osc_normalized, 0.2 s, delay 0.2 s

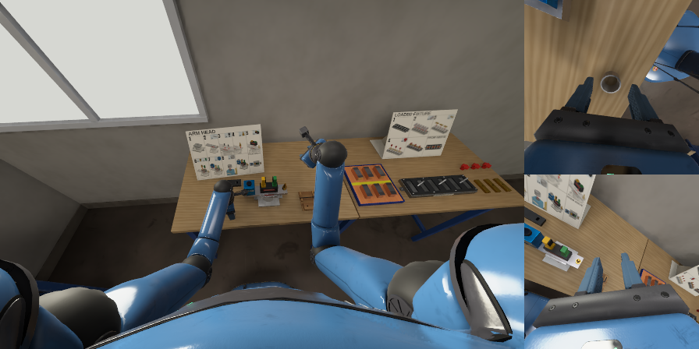R 579 -218 388, 71 -1 -71, 50 -71 50, 35. L 510 129 46, 0 -1 -100, -98 -18 1, 64. Base. Camera 105 -5 893, 60 -4 -80, -7 -100 0

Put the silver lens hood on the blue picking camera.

[0.000, 0.000, 0.000, 0.000, 0.000, 0.000, 0.25, -0.002, 0.000, -0.003, -0.002, 0.003, -0.002, -0.35, 0.000, 0.000, 0.000]
